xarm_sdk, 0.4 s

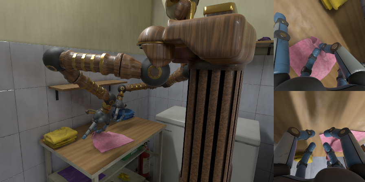R 692 -165 93, 0 37 -93, -71 66 26, 44, tips 0 -32 179, 32 0 179, 0 32 178, -32 0 179. L 615 97 106, 46 1 -89, 88 13 45, 2, tips 0 11 179, 124 0 174, 0 -10 179, -127 0 173. Base. Camera -239 828 592, 56 -81 -17, -82 -58 3
right.set_servo_cartesian([692.5, -165.1, 93.1, 164.2, 15.0, -137.1])
right.set_gripper_position(190)
right.move_thumb(0.0, -31.7, 178.8)
right.move_index(31.5, 0.2, 178.7)
right.move_middle(0.0, 31.6, 178.4)
right.move_ring(-31.8, -0.1, 178.9)
left.set_servo_cartesian([615.0, 97.3, 106.0, 153.0, 3.0, 97.0])
left.set_gripper_position(9)
left.move_thumb(0.0, 11.3, 179.2)
left.move_index(124.4, 0.2, 173.9)
left.move_middle(-0.1, -10.5, 179.1)
left.move_ring(-126.7, 0.1, 172.6)
base.move(0.0, 0.0, 0.0)

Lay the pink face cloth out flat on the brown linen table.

right.set_servo_cartesian([692.5, -165.2, 93.0, 164.2, 15.0, -137.1])
right.move_index(31.6, 0.2, 178.7)
right.move_middle(0.0, 31.7, 178.4)
right.move_ring(-31.9, -0.1, 178.8)
left.set_servo_cartesian([619.6, 100.5, 86.0, 147.9, 2.5, 97.3])
left.set_gripper_position(0)
left.move_thumb(0.0, 3.2, 175.2)
left.move_index(130.0, 0.2, 169.7)
left.move_middle(-0.1, 0.8, 172.7)
left.move_ring(-129.5, 0.1, 170.7)
base.move(0.0, -0.1, 0.0)
